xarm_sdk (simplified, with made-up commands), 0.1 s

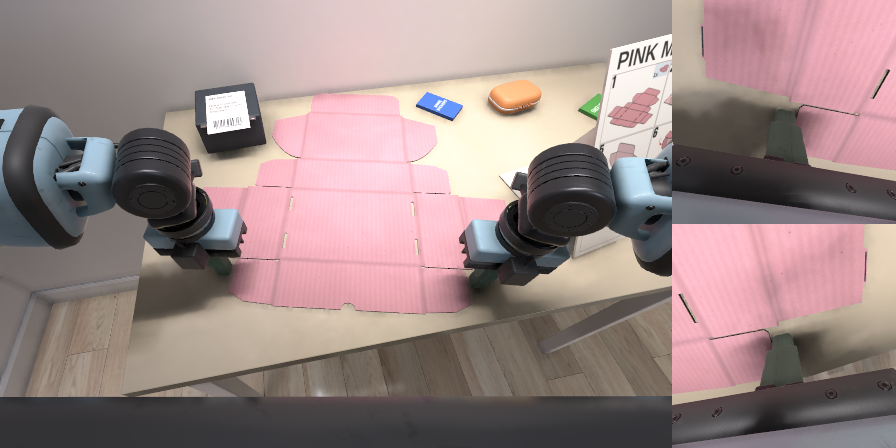R 404 -217 813, 0 6 -100, -5 -100 -6, 0. L 426 175 813, -1 -6 -100, -6 -100 6, 0. Base. Head 0 56. Camera 194 0 1272, 56 0 -83, 0 -100 0
right.set_servo_cartesian([404.3, -217.3, 812.6, -176.4, 0.3, -3.1])
right.set_gripper_position(0)
left.set_servo_cartesian([425.8, 175.1, 812.6, 176.7, 0.3, -3.2])
left.set_gripper_position(0)
base.move(0.0, 0.0, 0.0)
head.move(-0.1, 55.9)

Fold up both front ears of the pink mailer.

right.set_servo_cartesian([403.9, -211.5, 812.6, -175.9, 0.4, -3.0])
right.set_gripper_position(1)
left.set_servo_cartesian([423.8, 168.8, 811.6, 176.2, 0.4, -3.3])
base.move(-0.2, 0.1, 0.0)
head.move(0.1, 56.0)
